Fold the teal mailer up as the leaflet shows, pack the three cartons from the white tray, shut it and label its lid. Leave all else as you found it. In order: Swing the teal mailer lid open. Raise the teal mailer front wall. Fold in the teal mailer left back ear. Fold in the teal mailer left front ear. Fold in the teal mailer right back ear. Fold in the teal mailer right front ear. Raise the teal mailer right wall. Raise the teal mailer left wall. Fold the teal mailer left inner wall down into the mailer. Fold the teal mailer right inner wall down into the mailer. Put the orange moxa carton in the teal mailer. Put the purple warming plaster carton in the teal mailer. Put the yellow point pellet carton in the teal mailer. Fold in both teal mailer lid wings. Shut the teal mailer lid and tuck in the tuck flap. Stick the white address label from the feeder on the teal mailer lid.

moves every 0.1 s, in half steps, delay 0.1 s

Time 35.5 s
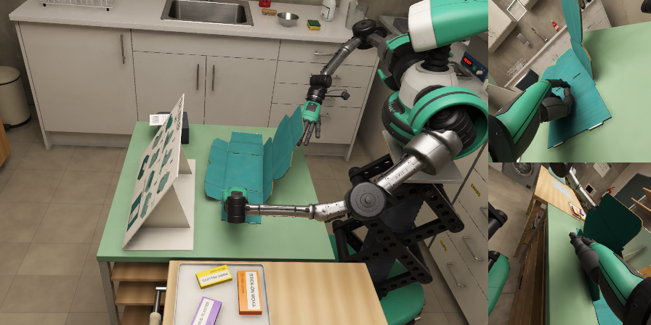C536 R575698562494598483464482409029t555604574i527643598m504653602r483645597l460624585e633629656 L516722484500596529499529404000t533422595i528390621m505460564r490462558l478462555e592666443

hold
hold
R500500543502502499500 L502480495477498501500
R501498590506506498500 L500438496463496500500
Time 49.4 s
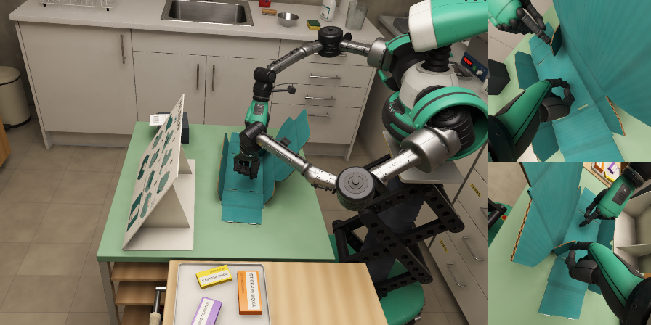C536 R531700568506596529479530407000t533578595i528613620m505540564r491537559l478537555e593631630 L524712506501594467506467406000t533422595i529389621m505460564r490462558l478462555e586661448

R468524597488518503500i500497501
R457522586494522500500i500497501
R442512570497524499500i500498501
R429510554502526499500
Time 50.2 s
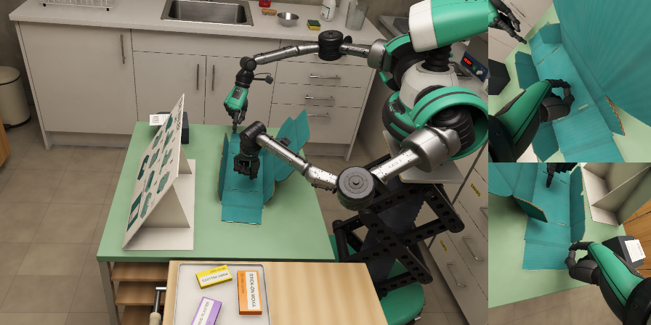C536 R511704596513597520450524417000t533578595i529610621m505540564r491537559l478537555e592635628 L524712506501594467506467406000t533422595i529389621m505460564r490462558l478462555e586660448

R472504425504512500500
R509496441507502497500 Li499513503
R535488473509494496500
R542486487507484495500 Li499514504
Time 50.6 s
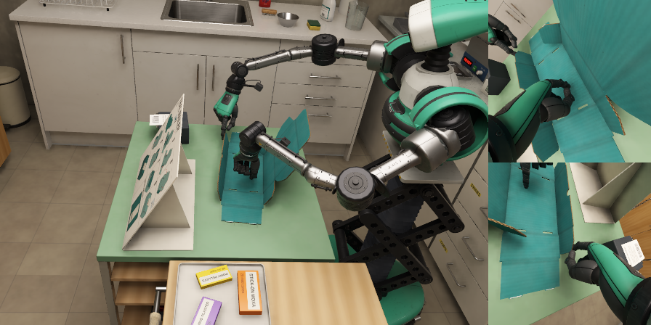C536 R504705585516597521442526423000t533578595i529610621m505540564r491537559l478537555e586634619 L524712506501594467505467406000t533422595i529389621m505460564r490462558l478462555e586660448

R538490483503474497500 Li499515504
R527492470501468497500
R518494458499468498500e495492493
R505496447501470497500
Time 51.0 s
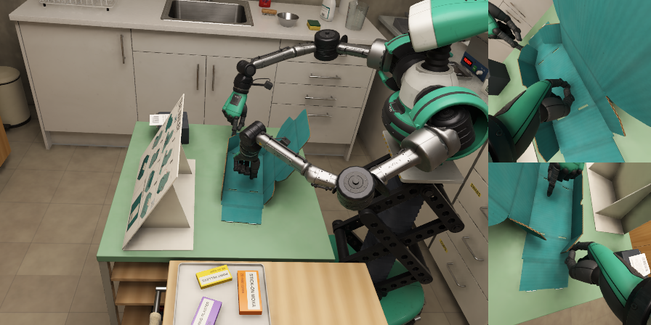C536 R513701581514595528456531416000t533578595i528610622m505540564r491537559l478537555e588632623 L524712506501594467506467406000t533422595i529390621m505460564r490462558l478462555e586660448

R493498440504470499500i502500499 Li499515504
R479502437506472498500i502501499
R469506444504476499500
R474508463501486497500 Li499516505
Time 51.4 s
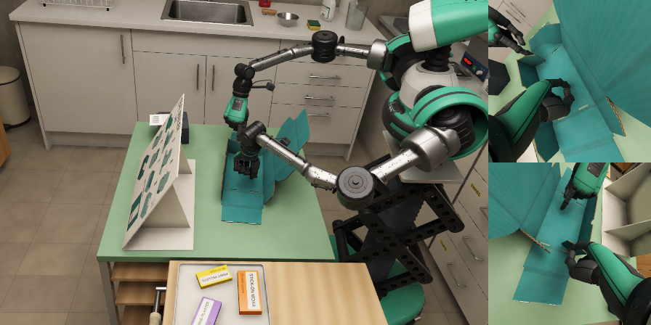C536 R513700571509594532475533409000t533578595i529608622m505540564r491537559l478537555e584632615 L524712506501594467506467406000t533422595i529390621m505460564r490462558l478462555e586660448

R488506492
R506502536 Li498516505
R521498574501500502500i499501500e530488570 L503532481482500498500i498516505
R525498595i499501500e536486578 L501500480493500499500
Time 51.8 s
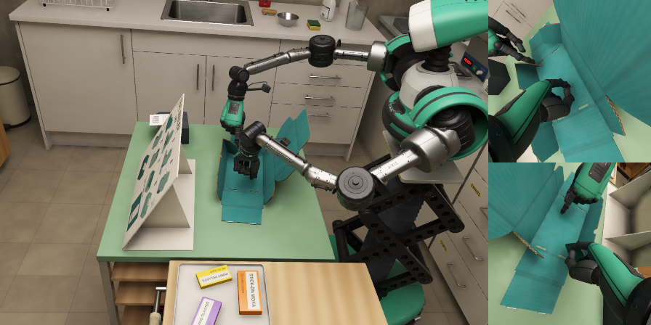C536 R511700568508594533481534408000t533578595i530610621m505540564r491537559l478537555e582633611 L524712506501594467506467406000t533422595i529389621m505460564r490462558l478462555e586660448

R521494591e535488566 L498462473506500498500
R513474549e521484537 L491432461520502501500i500507502
R507450506i500499500 L488424442527502502500i501490497
R504440483 L488444416529500502500i501486496
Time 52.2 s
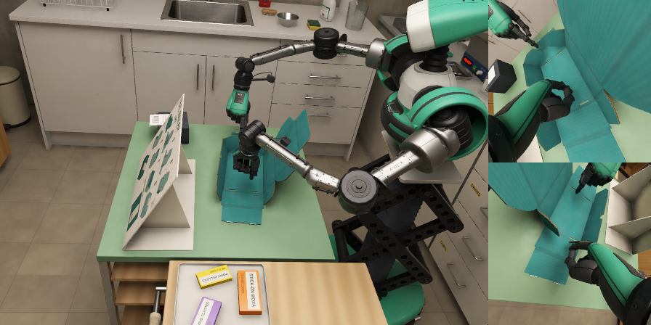C536 R515698585507594533481534408000t533578595i529610621m505540564r491537559l478537555e589630624 L523705502502597474505474403000t533422595i527405626m505460564r490462558l478462555e587659443

R503446475497500499500 L488468399530500501500i501489496
R502470450487500501500 L490492388530500501500
R501498422475500503500 L495510386530500501500i500498499
R503520404472500505500e493520488 L503526385529500502500
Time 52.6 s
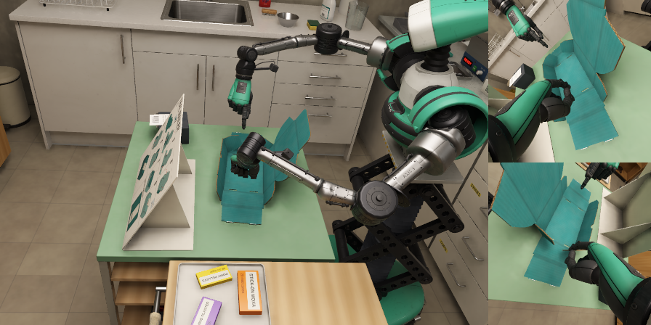C536 R516687581507595532480532407000t533578595i529609621m505540564r491537559l478537555e588626624 L521696486500600493505493400000t533422595i529391622m505460564r490462558l478462555e594658432

R504528402474500506500 L507534394526500500500
R506540403484500504500 L507526431517500500500
R506550412 L502512473
R504558445 L499504498500500500500
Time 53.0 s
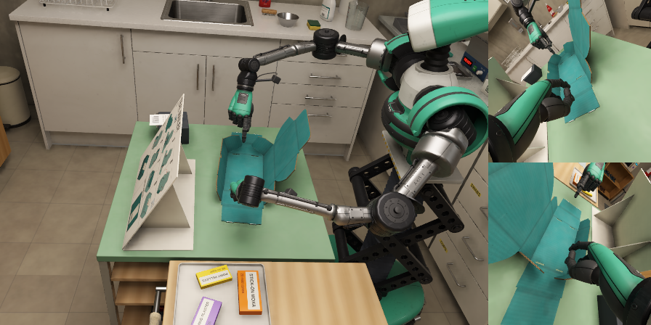C536 R516692558503599514480514403000t533578595i529609621m505540564r491537559l478537555e586631620 L522701464499599514505514401000t533422595i529390621m505460564r490462558l478462555e601659425

R501562480
R502564499e499524492
R503562501e499522492
R501562502e500524489
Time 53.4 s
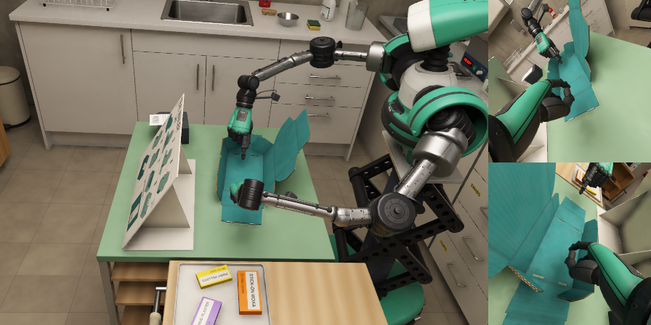C536 R516702551503599514480514403000t533578595i529609621m505540564r491537559l478537555e584637615 L522701464499599514505514401000t533422595i529390621m505460564r490462558l478462555e601659425

R501558502
R502538499
R502516499
Ri499499501
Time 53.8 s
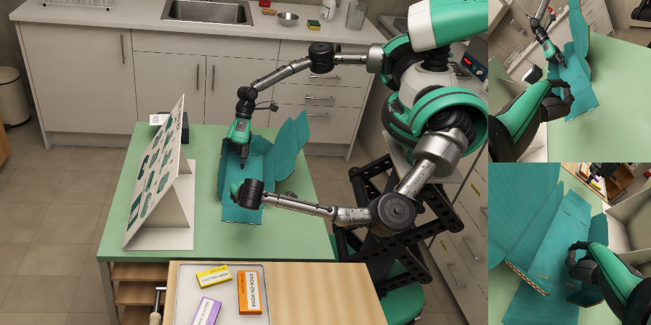C536 R516713551503599512480513403000t533578595i529609621m505540564r491537559l478537555e584641613 L522701464499599514505514401000t533422595i529390621m505460564r490462558l478462555e601659425

hold
Ri500499501
Ri500500501
Ri500501500
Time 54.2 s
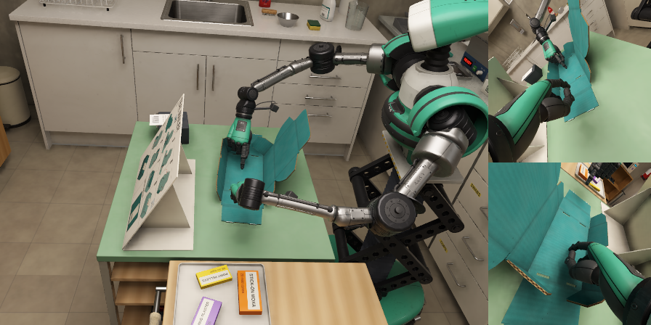C536 R517713551503599511480511403000t533578595i529609622m505540564r491537559l478537555e585641614 L522701464499599514505514401000t533422595i529390621m505460564r490462558l478462555e601659426

L497504499
Ri499500500
Ri500501499
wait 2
L512538491504500500500
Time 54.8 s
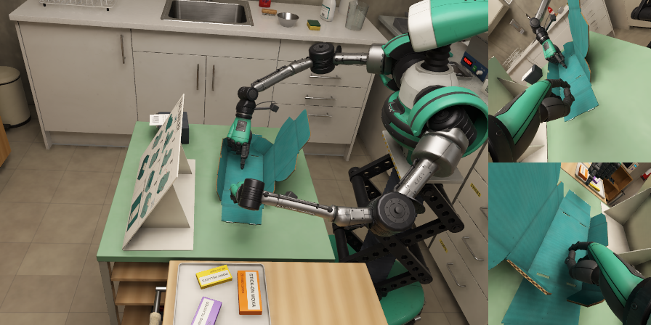C536 R517713551503599511480511403000t533578595i529609621m505540564r491537559l478537555e585641614 L522701464499599514505514401000t533422595i529390621m505460564r490462558l478462555e601659426

R501512497i499501500 L530570484506500500500e531518486
L555576487506500500500e553518470
L573554499
L586542511
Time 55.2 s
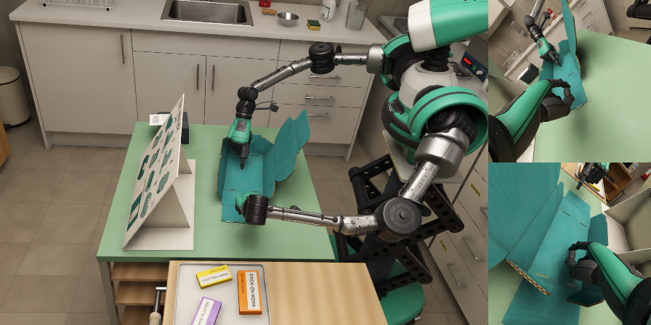C536 R516713551503599511480511403000t533578595i529609621m505540564r491537559l478537555e585641614 L528711462499599517505517402000t533422595i528390621m505460564r490462558l478462555e607662423

L582534521
Ri499502499 L549526547
Ri500503499 L508514568
L475496551497500499500
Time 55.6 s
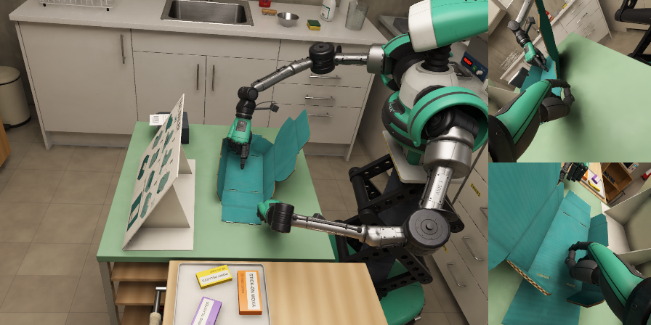C536 R517713551503599511480511403000t533578595i528609622m505540564r491537559l478537555e585641614 L543718467498599517505517402000t533422595i528390621m505460564r490462558l478462555e620663416

L457480517490500497500
L453468506480498497500
L457464515471496498500
L465464527465494499500
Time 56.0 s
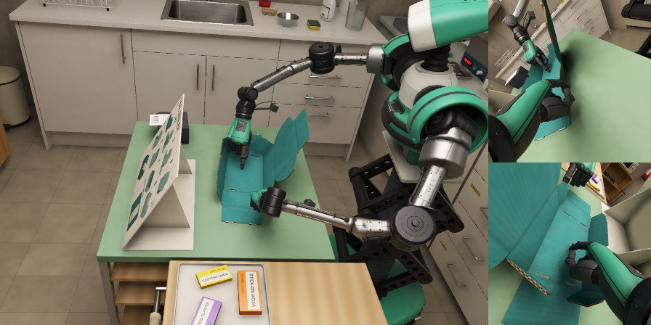C536 R516713551503599511480511403000t533578595i529610621m505540564r491537559l478537555e585641614 L536715473500599510505510401000t533422595i529391621m505460564r490462558l478462555e613664420

L474466532464492497500
L480470540464492497500
Ri499501500 L482474548466492496500
L488478556469494497500
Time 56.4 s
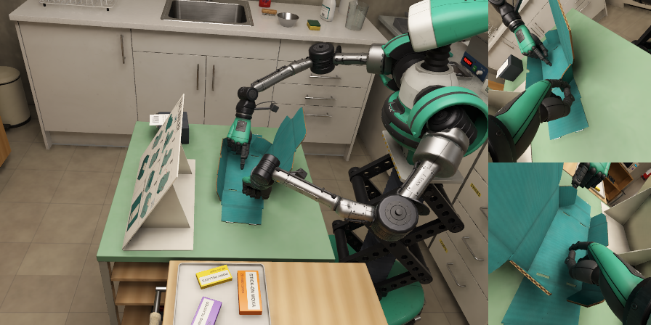C536 R516713551503599511480511403000t533578595i529610621m505540564r491537559l478537555e585641614 L531708478502599486510486402000t533422595i529391622m505460564r490462558l478462555e603661425

L496484560473496498500i501498499
L506494558482498498500
L514504552491498499500
L511506532
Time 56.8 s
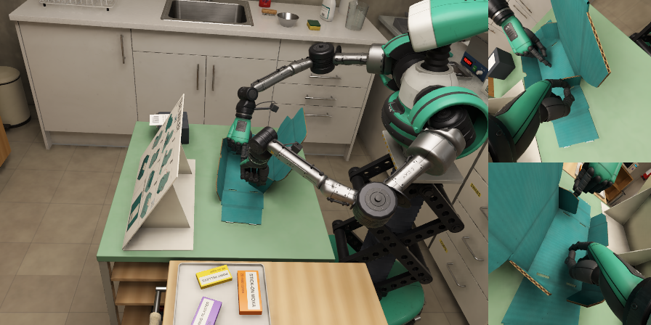C536 R516713551503599511480511403000t533578595i529610621m505540564r491537559l478537555e585641614 L529704488504595469513468406000t533422595i529391621m505460564r490462558l478462555e594660434

L502506506
L489504461504494500500
L475508422512486502500i500498500e526488457
L465516402514482503500
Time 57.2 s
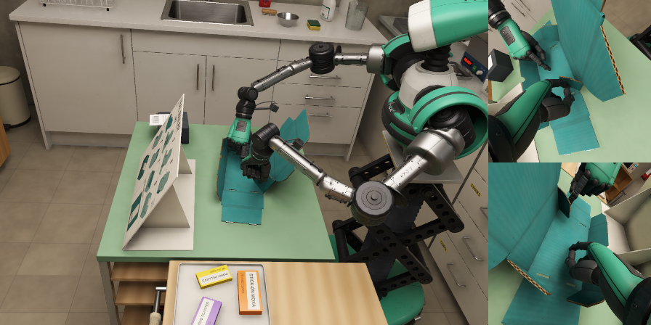C536 R516713551503599511480511403000t533578595i529610621m505540564r491537559l478537555e585641614 L531704491505594467515467407000t533422595i529390621m505460564r490462558l478462555e594660434

L457522403513482501500i500501500
L448520417507480501500
Ri500501499 L436512431502476499500i500501500
L426508450497474499500
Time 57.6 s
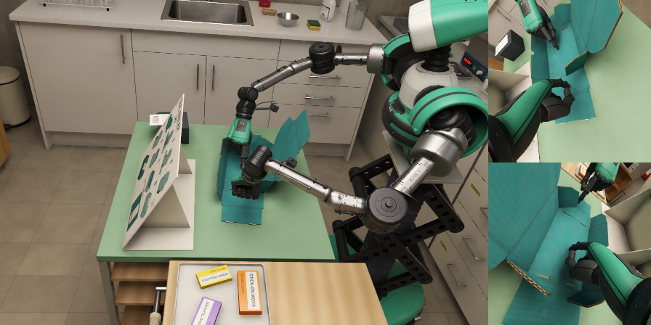C536 R517713551503599511480511403000t533578595i528610622m505540564r491537559l478537555e585641614 L523707472508597476528475407000t533422595i529390621m505460564r490462558l478462555e598658428

L418508468496474500500
L414512495494474500500
Ri500499500 L417516524494474500500
L446512558496482500500
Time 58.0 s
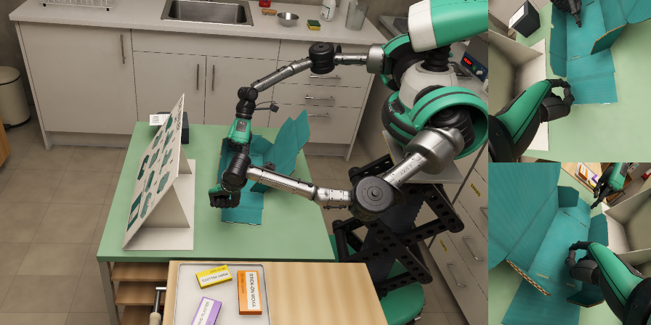C536 R516713551503599511480511403000t533578595i529610621m505540564r491537559l478537555e585641614 L507709465513596476544473414000t533422595i529390621m505460564r490462558l478462555e589656437

Ri500499501 L478504575496490500500
Ri499501501 L513490555493498499500
Ri499500501 L537482524490506497500
R502512499 L545482506492516497500
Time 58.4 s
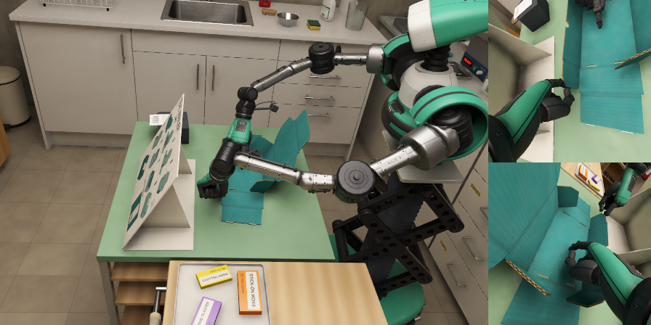C536 R516713551503599511480511403000t533578595i529610621m505540564r491537559l478537555e585641614 L502709477517595474551469420000t533422595i529390621m505460564r490462558l478462555e583655447

L541484512497524497500
L532488526499530498500
Ri499500500 L522490539499532498500
L510492552497532499500e485490521
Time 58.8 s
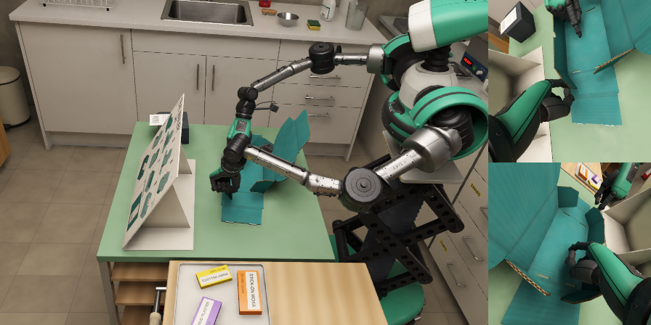C536 R516713551503599511480511403000t533578595i529610622m505540564r491537559l478537555e585641614 L510706479514594468538466414000t533422595i528390621m505460564r490462558l478462555e586656442

L500494558497530497500
L485500560497526497500
L477506556497524499500
L482506535498516501500
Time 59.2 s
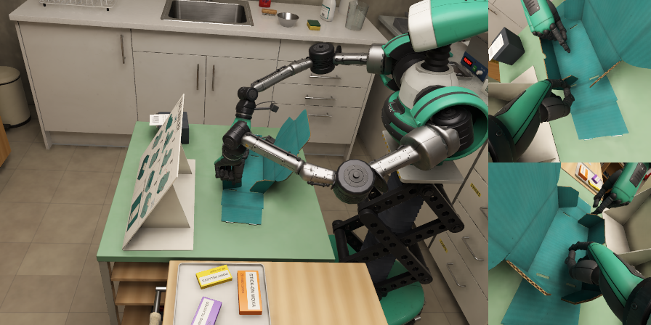C536 R516713551503599511480511403000t533578595i529610622m505540564r491537559l478537555e585641614 L510704490508593464519463409000t533422595i529391622m505460564r490462558l478462555e582654449

L492502507i500498500
L506500461
L519498424
L523498400i500499499
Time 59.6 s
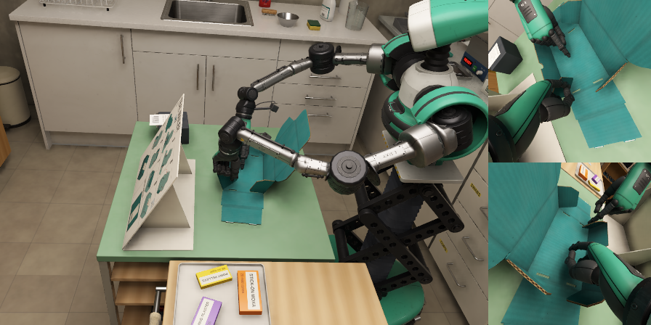C536 R516713551503599511480511403000t533578595i529610621m505540564r491537559l478537555e585641614 L508704494505593463512463408000t533422595i529390622m505460564r490462558l478462555e580653453

L520500399502498499500i500500499
L507500405515498500500i500501500
L492500410531498503500
L484500412539498506500
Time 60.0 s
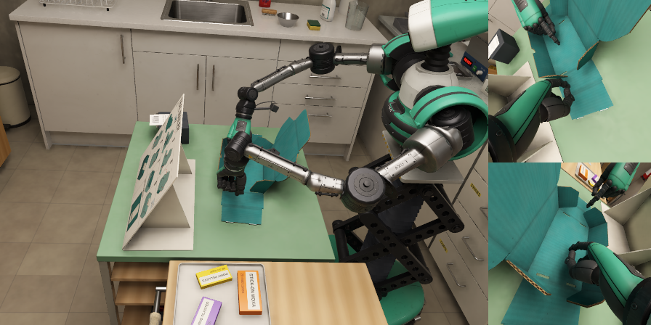C536 R516713551503599511480511403000t533578595i529610621m505540564r491537559l478537555e585641614 L513703475505593464513464408000t533422595i529389621m505460564r490462558l478462555e588654438

L482500410541496505500
L482500412541496505500
L482502423538498504500
L487504451523498504500
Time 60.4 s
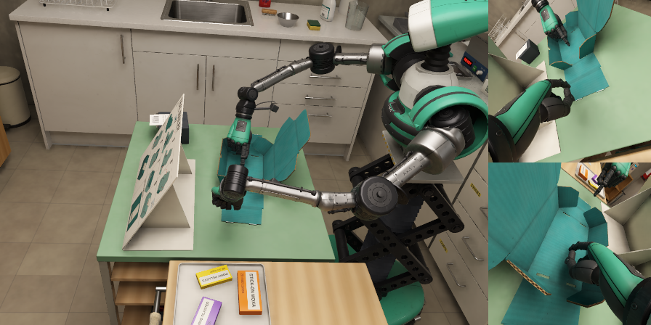C536 R516713551503599511480511403000t533578595i529610621m505540564r491537559l478537555e585641614 L510703458501600491516491402000t533422595i529390621m505460564r490462558l478462555e591654433

hold
L499502498500500500500
hold
Ri499500500
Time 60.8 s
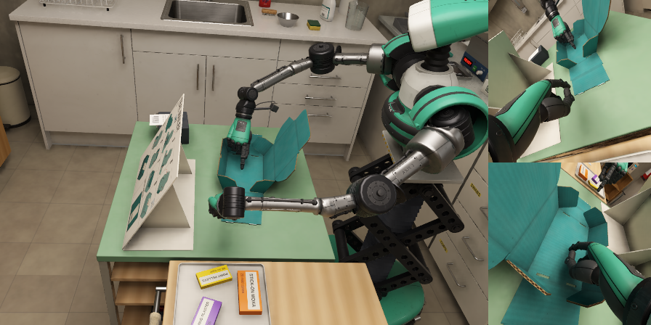C536 R516713551503599511480511403000t533578595i529610621m505540564r491537559l478537555e585641614 L508703450499600506517506402000t533422595i529390621m505460564r490462558l478462555e590653434

Lt504498500i500494497m500501505r500500501
Lt514491496i499485492m500496534r500503515l501502506
Lt520484490i498473482m499454560r498481552l497496531
Lt517480483i498475480m498395537r493427557l488461548
Lt510482480i499484485m499394500r493394520l486420527
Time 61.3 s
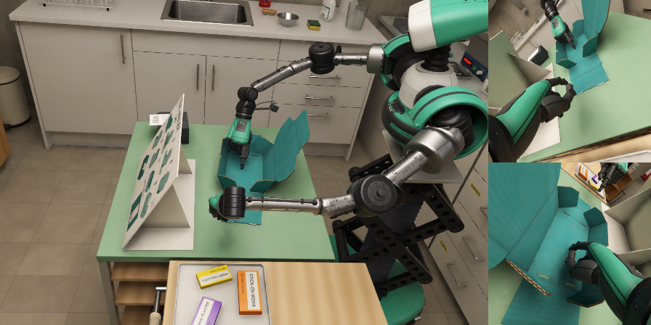C536 R516713551503599511480511403000t533578595i529610621m505540564r491537559l478537555e585641614 L508703450499600505517505402000t543417594i528379616m506461588r490466569l478464559e590653434

Lt502490488r495415486l485422497
Lt498495495i500497497l489456481
Lm500495494r499489490
R502506499 L502506495500498500500t499500501l499496496
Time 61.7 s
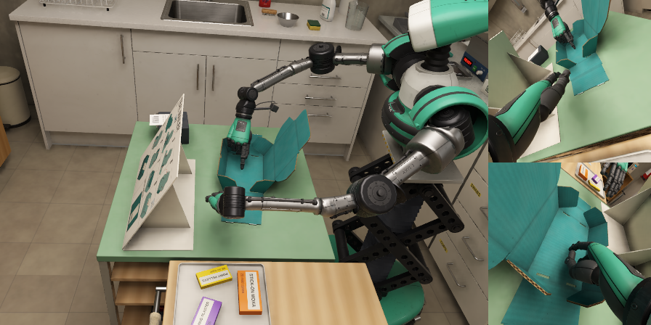C536 R516713551503599511480511403000t533578595i529610621m505540564r491537559l478537555e585641614 L508703450499600505517505402028t556397574i527357598m504349604r483358601l461381589e590653434

R505472502504500499500 L520522470500486500500
R508430503502500499500i500499500 L541542447500472500500t501500500e571526435
R508398503 L549556440503468501500t501500499
R516396502498500501500i501500500 L545566452505474502500
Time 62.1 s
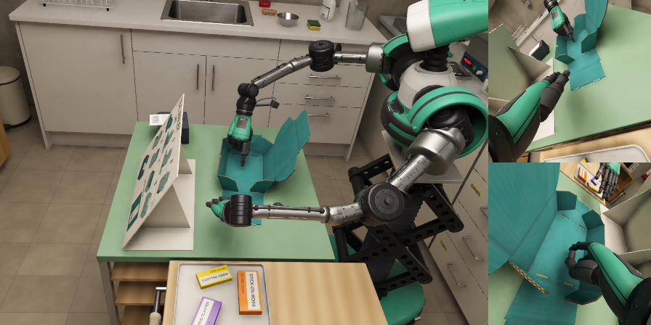C536 R517707551503599511480512403000t533578595i528610621m505540564r491537559l478537555e585638616 L512707444499600505527505404029t555396575i527357597m504347602r482355598l460377585e597656427

R533406506e518452540 L525582477510486503500
R552420507497500499500e526454550 L507590497510494503500
R571434506e538462558 L500564506508500503500
R588448504e542472557 L501528502
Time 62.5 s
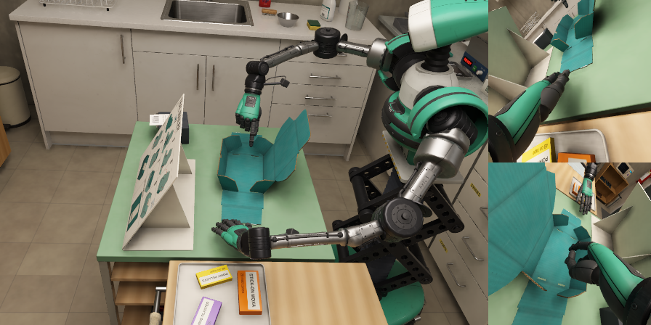C536 R524687552502599510480510403000t533578595i529610621m505540564r491537559l478537555e589629625 L518722439496599510538511408029t556396574i527357597m504347602r482355598l460377585e605662424

R596452503e548474556
R600456501e549478552
R598456502e549482547
R592464504e546484540
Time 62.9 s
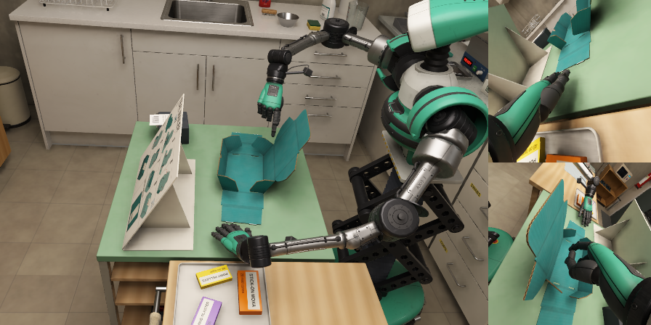C536 R542677553502599510480510403000t533578595i529610621m505540564r491537559l478537555e598623636 L518725439495599511538512408029t556396574i527357597m504347602r482355598l460377585e605663425

R574484503
R558510499
R549526498
R544530497
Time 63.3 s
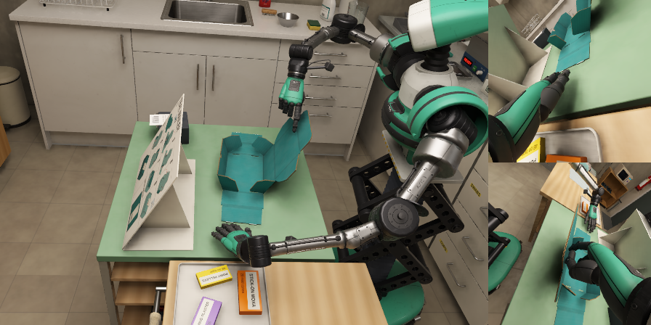C536 R558673554502599510480510403000t533578595i529610621m505540564r491537559l478537555e606621643 L518725439495599511538512408029t556396574i527357597m504347602r482355598l460377585e605663425

R542530498
R538530498 L500502504
R525520499 L498510518508502503500
R511510500 L497518536516504507500
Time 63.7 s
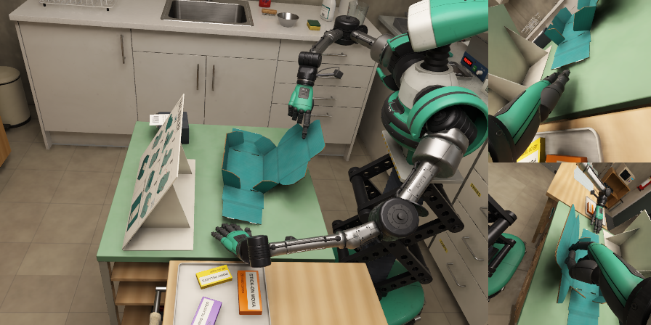C536 R566679553502599510480510403000t533578595i529610621m505540564r491537559l478537555e609623645 L518725439495599511538512408029t556396574i527357597m504347602r482355598l460377585e605663425

L496522545520504507500
R492500501 L496522545520504507500
R460492501 L498514529
R423484503e464490474 L500508511
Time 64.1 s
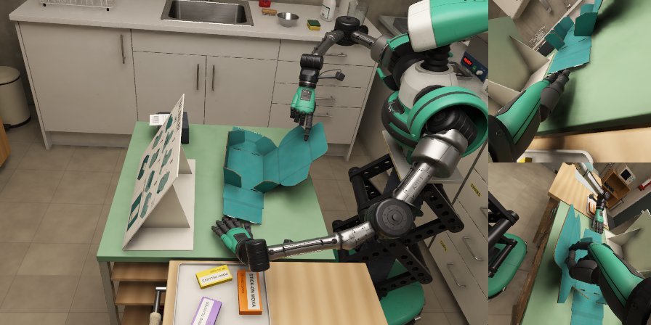C536 R567680553503599510480510403000t533578595i529610621m505540564r491537559l478537555e610624646 L517729448491597524534525410029t556396574i527357597m504347602r482355598l460377585e604666430

R404490502e454492465
R399504501e452500461 L500502500502500499500
R403526500e454512460
R409542498e455520458 L500500500
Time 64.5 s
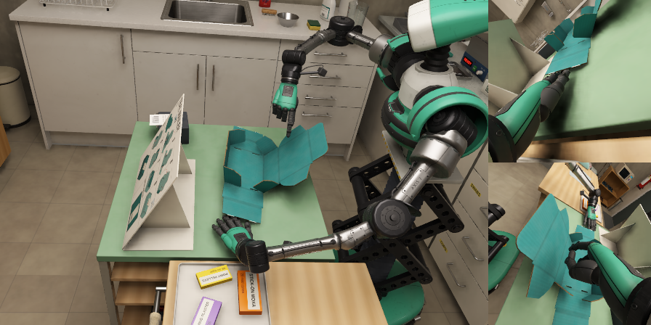C536 R552678553503599510480510403000t533578595i529610621m505540564r491537559l478537555e601623639 L517729449490596525534527410029t556396574i527357597m504347602r482355598l460377585e603667430

R413556498e455526453
R414558495
R417562497
R423568496
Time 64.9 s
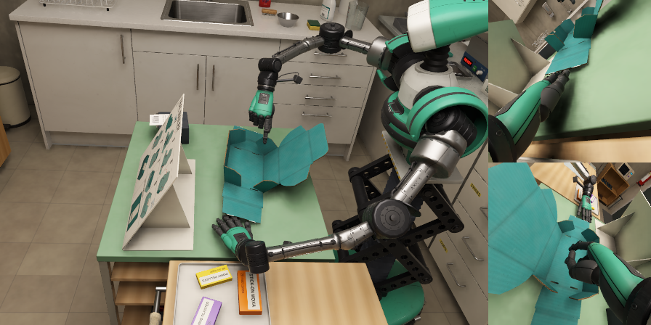C536 R533686553504599510480510403000t533578595i529610621m505540564r491537559l478537555e592628629 L517729449491596526534527410029t556396574i527357597m504347602r482355598l460377585e603667430

R444582499
R465590499
R485580500e493532477
R496562501
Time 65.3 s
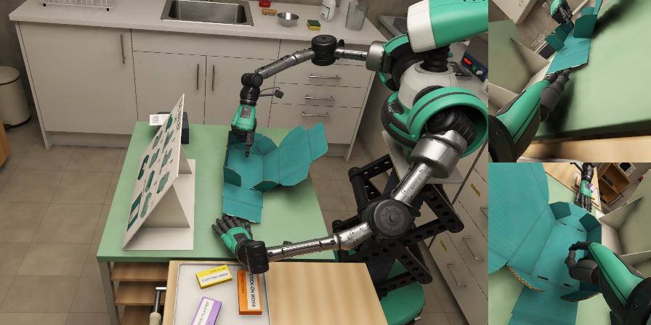C536 R519703552504599510480510403000t533578595i529610621m505540564r491537559l478537555e586637619 L517729449491596526534527410029t556396574i527357597m504347602r482355598l460377585e603667430

R500550500
R503546501 L503500501500502500500
R502530499 L510494513497508499500m500500501
L517488526496516500500m501500501
